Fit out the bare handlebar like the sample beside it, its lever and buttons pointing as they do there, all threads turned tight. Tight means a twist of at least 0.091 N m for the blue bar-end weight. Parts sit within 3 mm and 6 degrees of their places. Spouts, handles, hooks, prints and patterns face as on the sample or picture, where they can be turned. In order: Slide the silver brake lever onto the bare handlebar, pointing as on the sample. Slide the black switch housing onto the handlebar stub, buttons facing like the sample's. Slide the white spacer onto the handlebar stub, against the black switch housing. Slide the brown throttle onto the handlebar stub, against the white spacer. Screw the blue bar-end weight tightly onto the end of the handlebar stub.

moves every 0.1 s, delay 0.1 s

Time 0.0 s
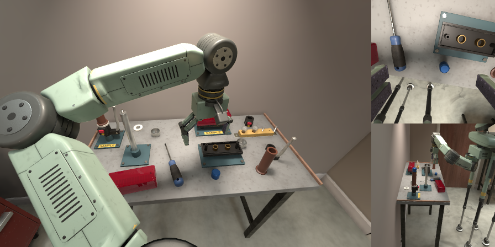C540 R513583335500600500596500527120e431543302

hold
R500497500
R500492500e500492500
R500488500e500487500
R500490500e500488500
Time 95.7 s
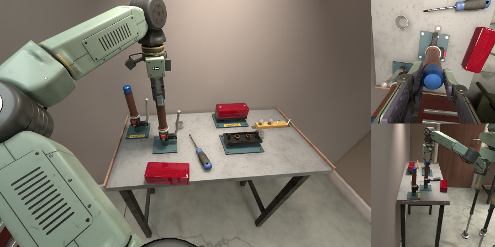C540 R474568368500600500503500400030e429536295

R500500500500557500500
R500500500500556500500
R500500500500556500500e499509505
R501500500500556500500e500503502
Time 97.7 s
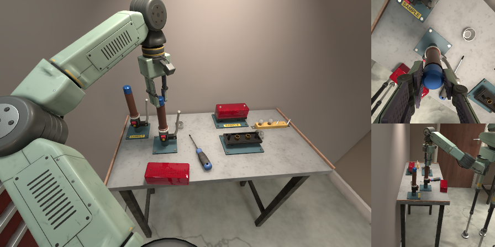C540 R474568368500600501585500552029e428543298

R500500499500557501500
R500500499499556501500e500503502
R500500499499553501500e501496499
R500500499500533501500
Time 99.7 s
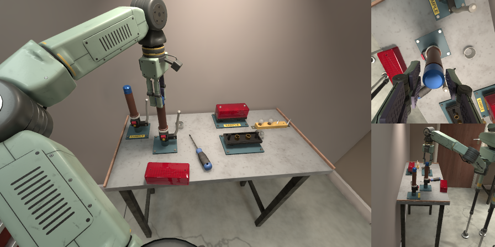C540 R474568368500600500511500599039e430534293

R500500500500445500500e501499500
R500500500500444500500e500501500
R500499500500445500500e501498499
R500500500500444500500e500500500
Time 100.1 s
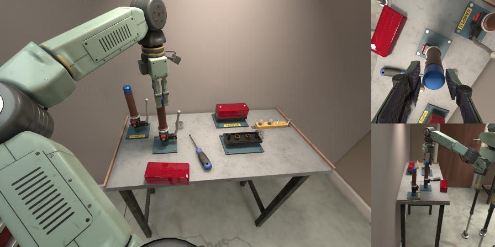C540 R474568368500600500434500575038e430533293

R500500500500445500500e499503501
R500500500500444500500e499502501
R500500500500444500500e499501500
R500500500500444500500e500498499
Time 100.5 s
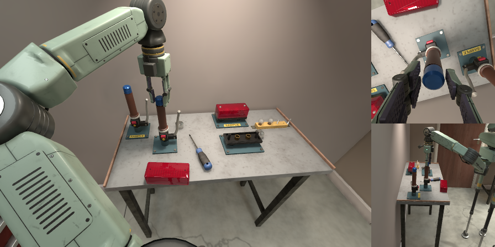C540 R474568368500600500400500503038e430534293

R500500500500445500500e500500500
R500500500500445501500e501499499
R500500500500443500500e501499500
R500500500500444500500e500499499
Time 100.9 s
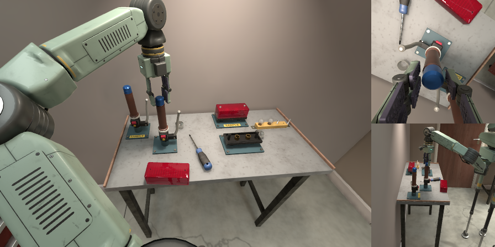C540 R474568368500600500430500428038e430533293

R500500500500444500500e499503502
R500500500500445500500e500499500
R500500500500445500488e502495497
R500500500500445500500
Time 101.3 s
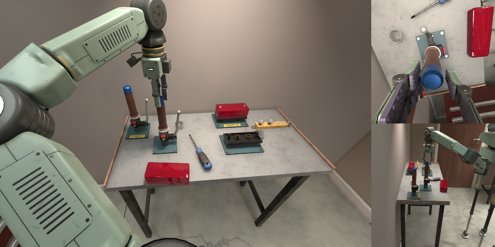C540 R474568368500600500506500400038e430533293

R500500500500451500500e504489494
R500500500500491500500
R500500500500532500500
R500500500500553500500
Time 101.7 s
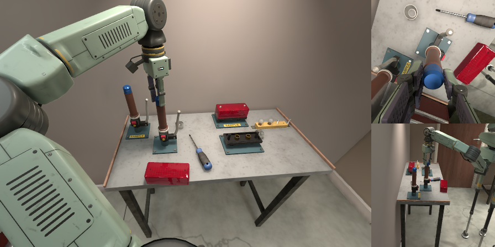C540 R474568368500600500542500409030e431532293

R500500500500557500496
R500500500500556500500
R500500500500557500500
R500500499500556500500e497518510
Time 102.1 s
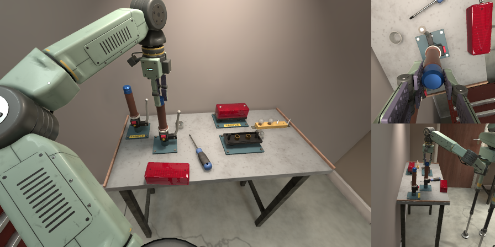C540 R474568368500600500460500408029e429539296

R501500499500555500500
R501500499500555500500e500503502
R501500499500556500500e500498499
R500500499499557500500e500496498
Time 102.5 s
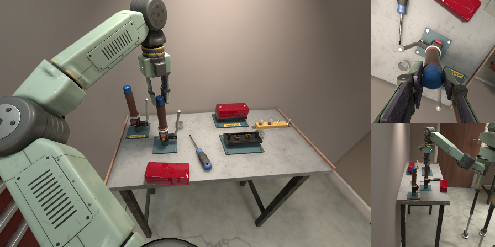C540 R474568368500600501406500467029e428542298

R500500499499556500500
R501500499500556500500e500499499
R501500499500556500500
R501500499499557500500e501499500
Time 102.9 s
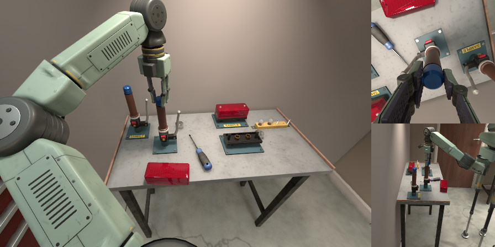C540 R474568368500600501412499548029e428543298

R501500499499556500500e501498500
R500500499500556500500e500500500
R500500499499557500500e500499499
R500500499499557500500e500499500
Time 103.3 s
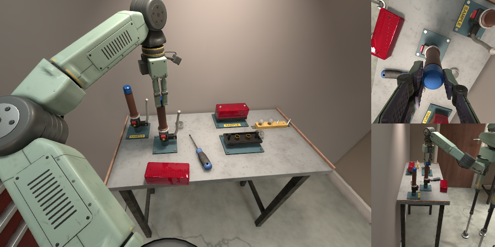C540 R474568368500600501477499597029e428542298

R500500499500556500500e500497498
R500500499499555500500
R500500499499556500500e501498500
R500500499500556500500
